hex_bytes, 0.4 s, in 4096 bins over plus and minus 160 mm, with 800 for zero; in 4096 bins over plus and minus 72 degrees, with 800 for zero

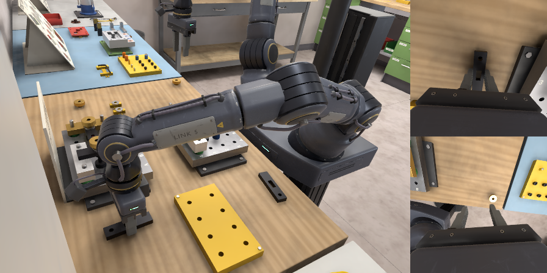R -61 369 1077, 0 100 0, -65 0 76, 51. L -122 526 407, 0 100 0, -50 0 86, 26. Base. Camera 540, 5 57 82, 100 -8 0

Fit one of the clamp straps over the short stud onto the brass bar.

8008008008008008008A68038016E8800800800FFF800800800
